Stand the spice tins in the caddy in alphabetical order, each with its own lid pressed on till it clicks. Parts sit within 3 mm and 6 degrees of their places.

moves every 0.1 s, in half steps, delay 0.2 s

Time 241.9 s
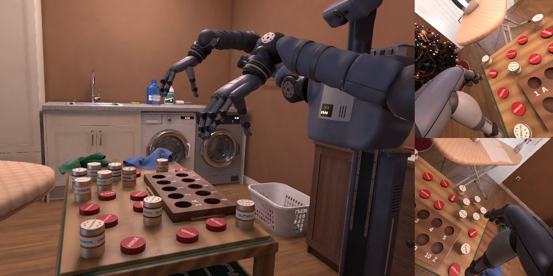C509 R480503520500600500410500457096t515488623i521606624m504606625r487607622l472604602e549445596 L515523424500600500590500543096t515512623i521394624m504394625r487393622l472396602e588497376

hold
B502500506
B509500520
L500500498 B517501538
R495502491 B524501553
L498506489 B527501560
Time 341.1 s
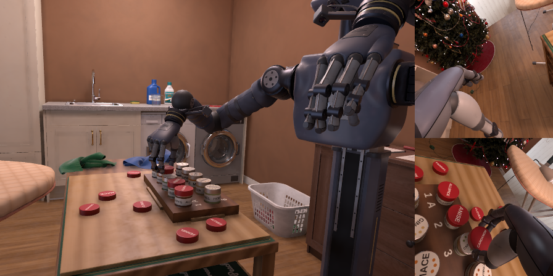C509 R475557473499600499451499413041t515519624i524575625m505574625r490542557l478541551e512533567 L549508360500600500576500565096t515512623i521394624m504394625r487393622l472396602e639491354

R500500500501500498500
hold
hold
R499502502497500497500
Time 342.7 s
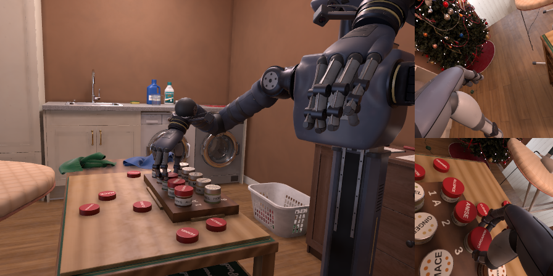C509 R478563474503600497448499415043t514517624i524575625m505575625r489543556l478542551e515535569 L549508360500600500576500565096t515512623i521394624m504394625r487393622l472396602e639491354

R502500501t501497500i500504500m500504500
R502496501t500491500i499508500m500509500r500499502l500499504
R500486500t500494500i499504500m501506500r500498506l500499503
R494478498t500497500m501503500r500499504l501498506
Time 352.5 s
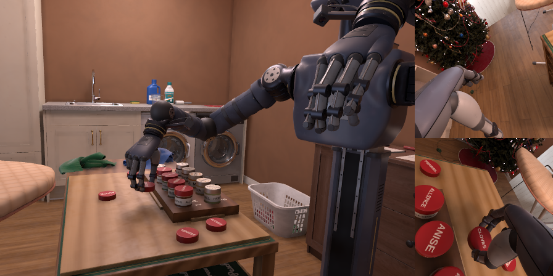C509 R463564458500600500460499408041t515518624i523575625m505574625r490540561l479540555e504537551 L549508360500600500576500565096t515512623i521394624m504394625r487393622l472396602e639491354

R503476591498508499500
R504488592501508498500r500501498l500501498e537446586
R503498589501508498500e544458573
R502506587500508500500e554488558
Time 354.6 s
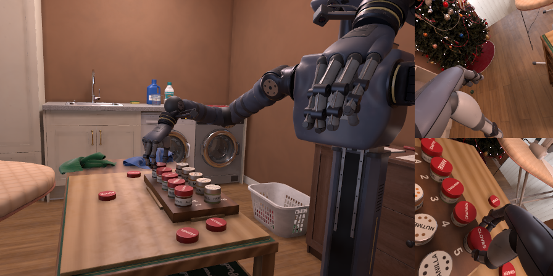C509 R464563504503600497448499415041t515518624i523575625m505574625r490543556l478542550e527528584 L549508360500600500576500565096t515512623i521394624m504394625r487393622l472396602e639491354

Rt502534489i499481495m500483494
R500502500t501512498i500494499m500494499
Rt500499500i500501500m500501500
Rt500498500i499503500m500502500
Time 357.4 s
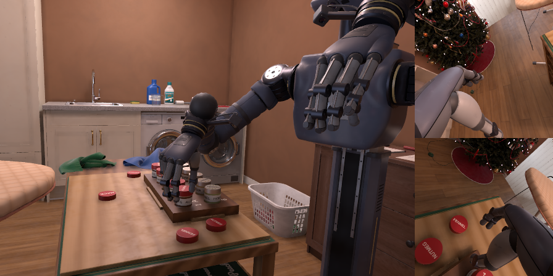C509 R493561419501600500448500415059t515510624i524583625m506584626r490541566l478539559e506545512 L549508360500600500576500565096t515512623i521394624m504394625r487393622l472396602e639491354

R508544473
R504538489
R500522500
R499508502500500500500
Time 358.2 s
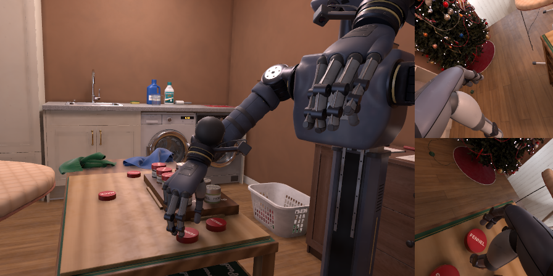C509 R496572410500600500448500415059t515510624i524583625m506584626r490541566l478539559e510548508 L549508360500600500576500565096t515512623i521394624m504394625r487393622l472396602e639491354

R502524501t500505500i500495500m500495500
R500518500t500504500i500495500m500495500
Rt500504500i500495500m500495500
Rt500504500i500495500m500495500
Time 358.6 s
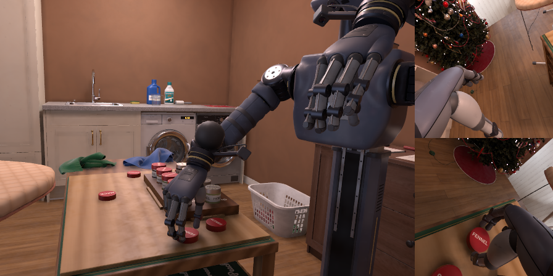C509 R496576410500600500448500415049t515514624i524579625m506579626r490541566l478539559e511550509 L549508360500600500576500565096t515512623i521394624m504394625r487393622l472396602e639491354

Rt500499500i500499500m500499500
R501498503t501517498i499493499m500493498r500500498l501500499
R504482512t503534491i498485497m500485495r500500497l501500497
R509464525t504545484i497478494m499479492
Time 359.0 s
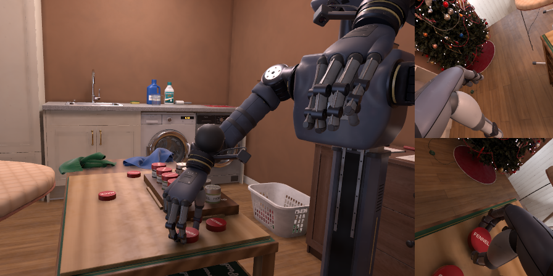C509 R496577410500600500448500415046t515515625i524575626m506575626r490541566l478539559e511550509 L549508360500600500576500565096t515512623i521394624m504394625r487393622l472396602e639491354

R515450549r500500497l501500497
R524444570t504543483i497475493m499476491r500500497
R529442585498500499500l500500498
R531446590r500500497l500500498
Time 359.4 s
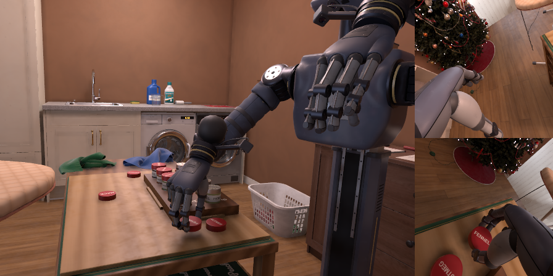C509 R498570415500600500448500415041t516519624i524575625m505575625r490541563l479540556e510549513 L549508360500600500576500565096t515512623i521394624m504394625r487393622l472396602e639491354

R532454592499500497500
R530466592t503543483r499500497l500501498e493486577
R528482586
R526496577501500498500
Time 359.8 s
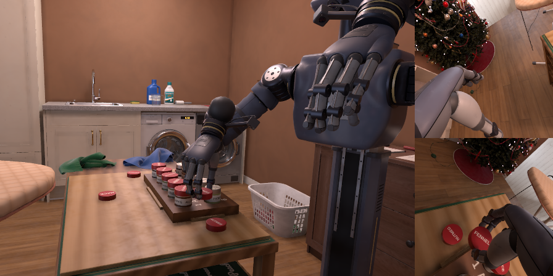C509 R504559434500600498448498415041t516519624i523575625m504575625r491540560l479540554e508548527 L549508360500600500576500565096t515512623i521394624m504394625r487393622l472396602e639491354

R519510555r500501498l500501499
R511516532
R504512512
Rt502543483r500502499l500501499
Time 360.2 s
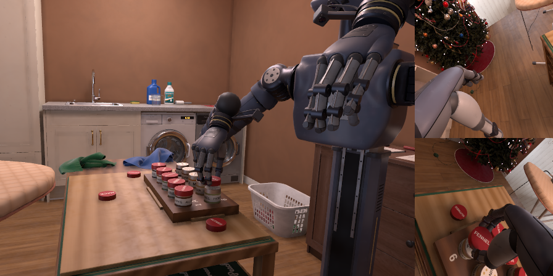C509 R510558450501600498448499415041t516519624i523575625m504575625r490541557l478541552e510546545 L549508360500600500576500565096t515512623i521394624m504394625r487393622l472396602e639491354

hold
hold
R502502501497500497500
R502504501495500496500
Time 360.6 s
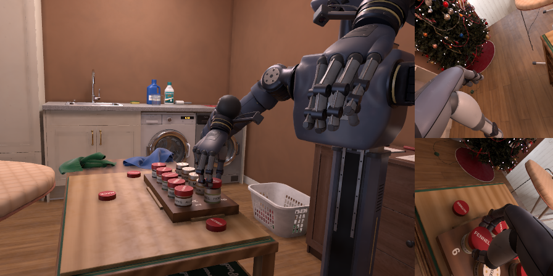C509 R510559451501600498448499415041t515519624i523575625m504575625r490543556l478542551e510545545 L549508360500600500576500565096t515512623i521394624m504394625r487393622l472396602e639491354

R499514502497500497500
R499522502
R500518500
hold
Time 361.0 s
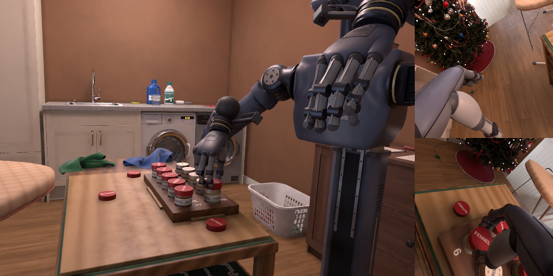C509 R510561451503600496448498415041t514519624i523575625m504575625r490543556l478542551e511546548 L549508360500600500576500565096t515512623i521394624m504394625r487393622l472396602e639491354

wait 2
R500502500t501523495i499487498m501488497
Rt501500500i500499500m500499500
Rt500499500i500502500m500501500
Rt500498500i500503500m499503500
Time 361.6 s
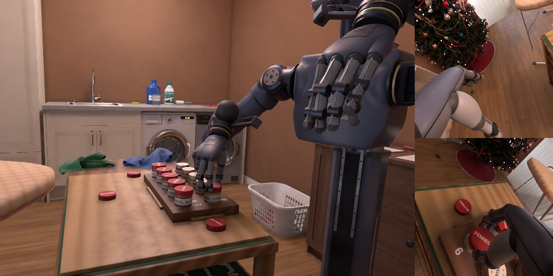C509 R510563451503600496448498415041t514519624i524575625m504575625r490543556l478542551e512546548 L549508360500600500576500565096t515512623i521394624m504394625r487393622l472396602e639491354

R501500503t500498500i500504500m500504500
R500496504t500492500i500507500m500508500r500499502l500499501
R495484507i500507500m501507500r500497503l501498505
R489474513500502500500t500496500i500503500m501503500r500498506l500499503
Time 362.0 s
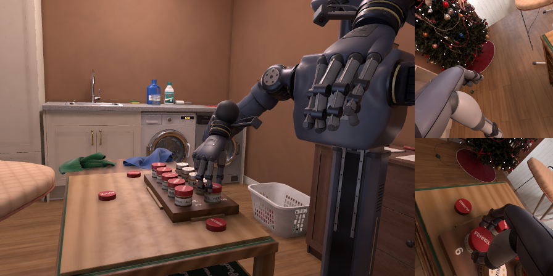C509 R510563451503600496448499415048t514515624i524578626m504578626r490543556l478542551e512546548 L549508360500600500576500565096t515512623i521394624m504394625r487393622l472396602e639491354

R474472526m502500500r500499504l501498505
R461476538500502500500r500500503l500500503
R447482552500504500500t501501500r500500502l500500503
R438488564502504501500r500500502l500500502
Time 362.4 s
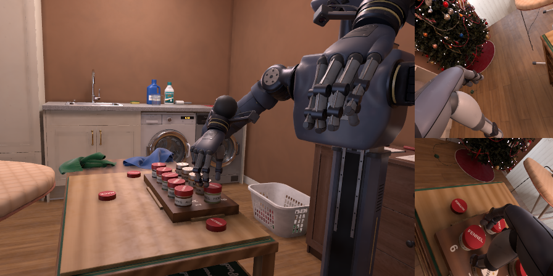C509 R506558456503600496447499415060t514509625i524584626m506584626r490540562l478540556e510541554 L549508360500600500576500565096t515512623i521394624m504394625r487393622l472396602e639491354

R432490570502504501500r500500502
R429492571502506501500r500500502
R428494573501506503500r500500502l501500501
R428496575501506503500
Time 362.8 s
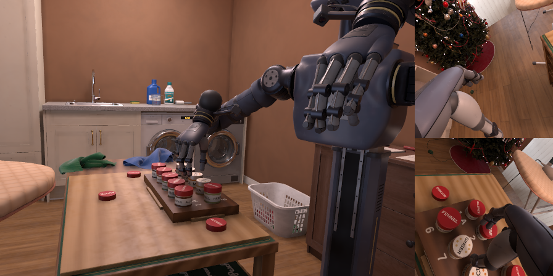C509 R493555469503600497444499417059t515510625i524584626m506584626r490540564l478540558e511527571 L549508360500600500576500565096t515512623i521394624m504394625r487393622l472396602e639491354

R428496573l500499501e521428556
R429498571502504501500e526462538
R428502573502506501500e533502526
R428506573502506501500
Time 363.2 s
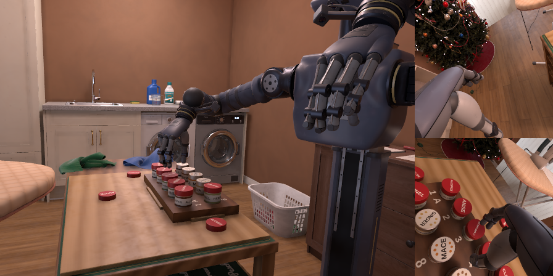C509 R479554483502600497442499419059t515510625i524584626m506584626r490540566l479539559e514514581 L549508360500600500576500565096t515512623i521394624m504394625r487393622l472396602e639491354

R428510573502506501500
R428514573502506501500l501500500
R428524573504506501500
R428530573503504503500
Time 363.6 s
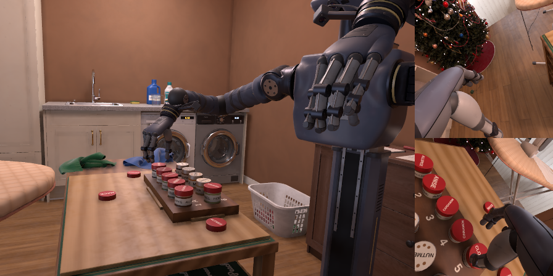C509 R464555498502600498439499421059t515510625i524584626m506584626r490540566l478539560e520516585 L549508360500600500576500565096t515512623i521394624m504394625r487393622l472396602e639491354

R432536570501504503500
R436540565502506501500
R446542554
R458540541501502503500e493500495
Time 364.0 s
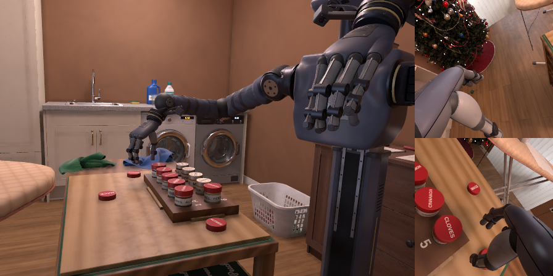C509 R448562514501600499436500423059t515510624i524584626m506584626r490540566l479539560e522519586 L549508360500600500576500565096t515512623i521394624m504394625r487393622l472396602e639491354

R474536528501502503500
R484528518
R493516506
hold
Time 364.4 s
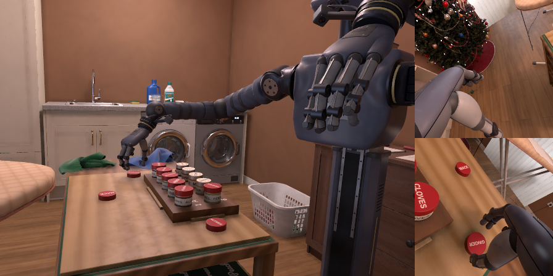C509 R439571524500600500434500425059t515510624i524584626m506584626r490540566l479539560e521520584 L549508360500600500576500565096t515512623i521394624m504394625r487393622l472396602e639491354

hold
hold
hold
R500510500t500504500i500497500m500495500
R502522501t500505500i500496500
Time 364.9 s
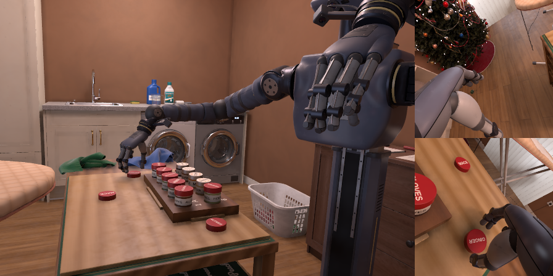C509 R438572524500600500434500425059t515510625i524584626m506584626r490540566l479539560e521520584 L549508360500600500576500565096t515512623i521394624m504394625r487393622l472396602e639491354

R502524501i500495500m500495500
R500518500t500504500i500495500m500494500
Rt500504500i500495500m500494500
R500504500t500504500i500494500m500494500
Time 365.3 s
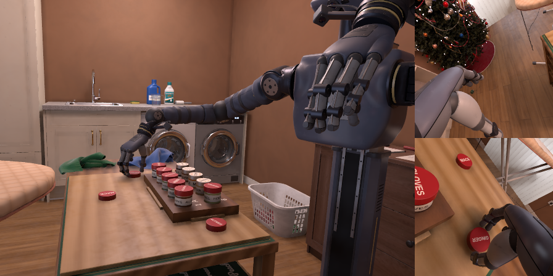C509 R438576524500600500434500425049t515514625i524579626m506578626r490540566l479539560e521522583 L549508360500600500576500565096t515512623i521394624m504394625r487393622l472396602e639491354

Rt500499500i500494500m500500499
R500498500t500508499i500496499m500496498
R503482499t501526494i499489497m499488496r500500498l500500498
R506462496t504542487i498482495m499481494r500500497
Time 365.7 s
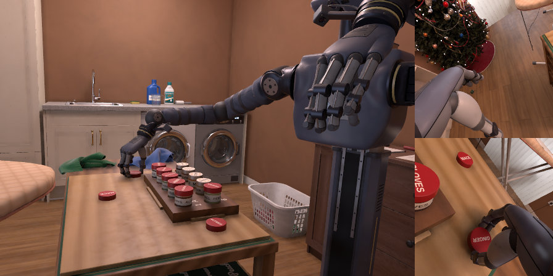C509 R438577524500600500434500425046t515513625i524574626m506575625r490540566l479539560e521522583 L549508360500600500576500565096t515512623i521394624m504394625r487393622l472396602e639491354

R514448486t505545484i497479494m499478492l501500497
R527442476500498500500t505544484i497477494m500477492r500500497
R543440463500496500500r500500497l501501497
R556442451499496497500t504544483r500500497
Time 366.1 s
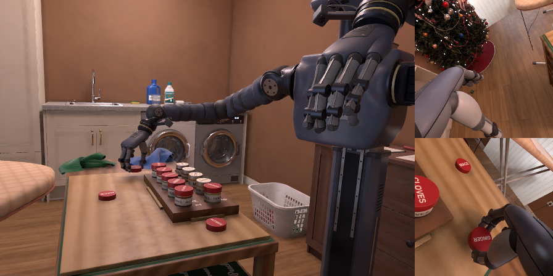C509 R440569522500600500434500425041t516518624i524574625m505573625r490540563l479539557e521519585 L549508360500600500576500565096t515512623i521394624m504394625r487393622l472396602e639491354

R567448440499496497500r500500497l500500498
R573456434500494500500i497477493r500500497l500500498
R578470432498494499500
R578482432498494499500e495488502
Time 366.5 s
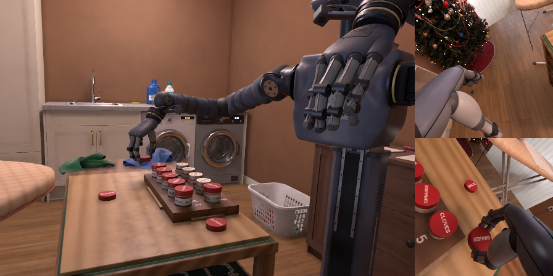C509 R451558513500600500436500423041t516518624i524574625m506573625r490540560l479540554e523518586 L549508360500600500576500565096t515512623i521394624m504394625r487393622l472396602e639491354

R578492432499494497500r499501499l500501498
R579498430499492497500
R577502430498492499500
R577506431498494499500r500501499l500501499
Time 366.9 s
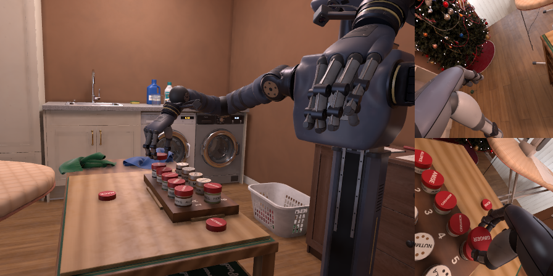C509 R468554498500600499439500420041t516518624i524574625m506574625r490540558l479540552e522516587 L549508360500600500576500565096t515512623i521394624m504394625r487393622l472396602e639491354

R573506434498496499500e463478479
R572508438498494499500e473534464
R570510437498494499500t503544483r500502499e483580450
R571512435498494499500
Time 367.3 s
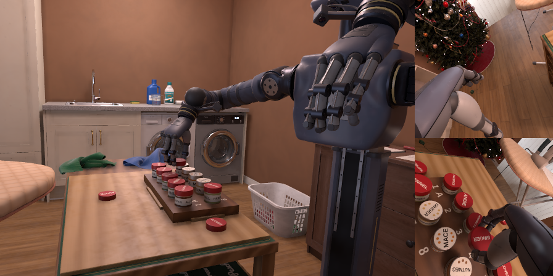C509 R484555484501600499443499418041t516518624i524574625m506574625r490541557l478541551e514510583 L549508360500600500576500565096t515512623i521394624m504394625r487393622l472396602e639491354

R561512444498494499500
R550512455
R533512470
R520510482500498500500
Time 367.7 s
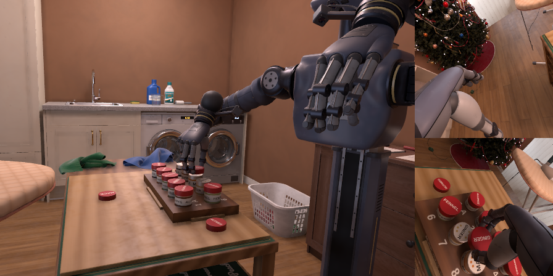C509 R498557471501600498447499415041t515518624i524574625m506574625r490543556l478541551e511527571 L549508360500600500576500565096t515512623i521394624m504394625r487393622l472396602e639491354

R509508493
R503502499
hold
hold
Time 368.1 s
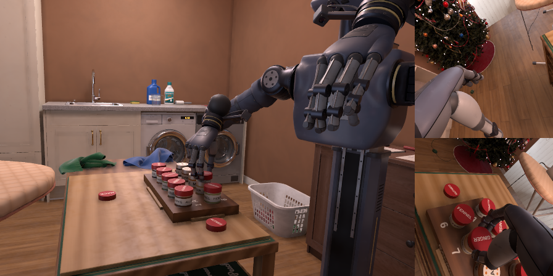C509 R503559466501600498448499415041t515518624i524574625m506574625r490543556l478541551e511534566 L549508360500600500576500565096t515512623i521394624m504394625r487393622l472396602e639491354

R500504500
R500508500499500502500
R500516500
R500522500
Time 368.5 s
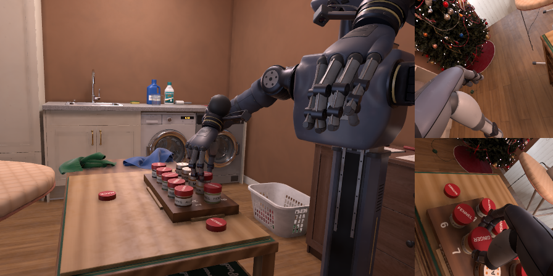C509 R503560466501600498448498415041t515518624i524574625m506574625r490543556l478541551e512534566 L549508360500600500576500565096t515512623i521394624m504394625r487393622l472396602e639491354

R500518500
hold
hold
Rt505544483i497476493
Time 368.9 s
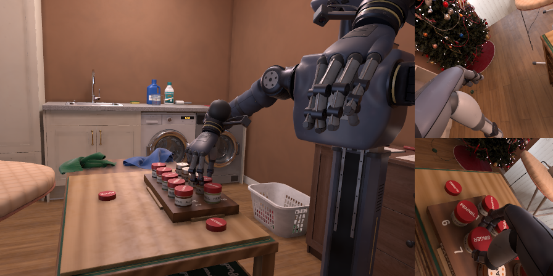C509 R503563466500600498448498415041t515518624i524574625m506574625r490543556l478541551e513534567 L549508360500600500576500565096t515512623i521394624m504394625r487393622l472396602e639491354

Rt504534489i497482495m500482494
Rt501512498i499494499m500494499
R500502500t500499500i500501500m500501500
Rt500498500i500502500m500502500
Rt500498500i500503500m500503500
R499500502t500497500i500504500m500504500
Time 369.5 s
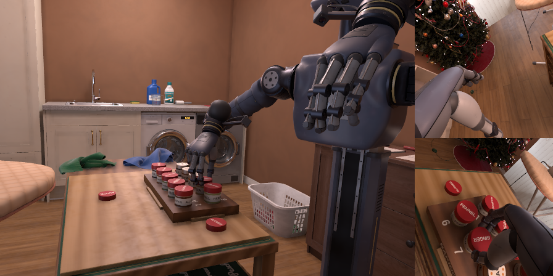C509 R503563466500600497448498415045t515515624i525575625m506575626r490543556l478541551e513535567 L549508360500600500576500565096t515512623i521394624m504394625r487393622l472396602e639491354

R499496502t500492500i500509500m500510500r500498504l500500503
R499484502t500494500i499506500m500506500l500499503
R493474502t500498500r500498507l501498506
R472472500r500500504l500499504
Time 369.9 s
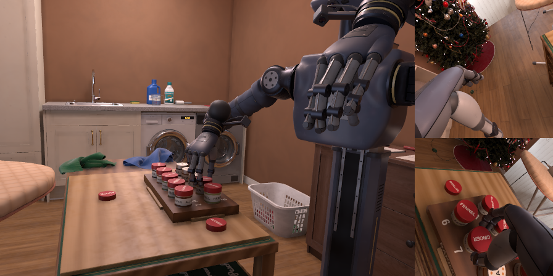C509 R503563467500600498448498415057t515510624i525582626m506583626r490542558l478541552e513534567 L549508360500600500576500565096t515512623i521394624m504394625r487393622l472396602e639491354

R449474499502500501500r500500504l500500503
R425478498t500501500l500500502
R410484499r500499503
R403492500
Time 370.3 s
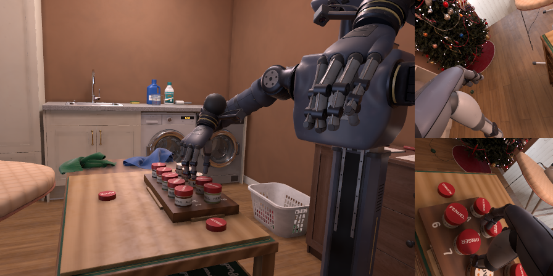C509 R498558467500600498448498415059t515509624i524583625m506584626r490541563l478540557e510531566 L549508360500600500576500565096t515512623i521394624m504394625r487393622l472396602e639491354

R401496500l500500501
R401502500502500501500
R402510498
R404520499
